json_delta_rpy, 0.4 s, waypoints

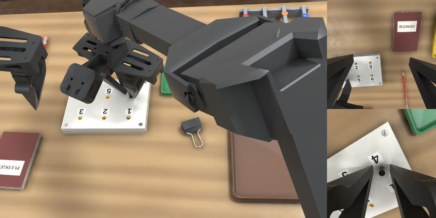R 410 -124 32, -2 -1 -100, -34 -94 1, 20. L 284 -11 169, 0 0 -100, 2 100 0, 66. Camera -2 -323 592, 55 19 -81, 18 -98 -11

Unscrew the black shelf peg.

{"right": {"position": {"x": 1.0, "y": 2.1, "z": 0.0}, "rotation": {"roll": 0.0, "pitch": -0.3, "yaw": -51.1}}, "left": {"position": {"x": 0.1, "y": -0.2, "z": 0.2}}}
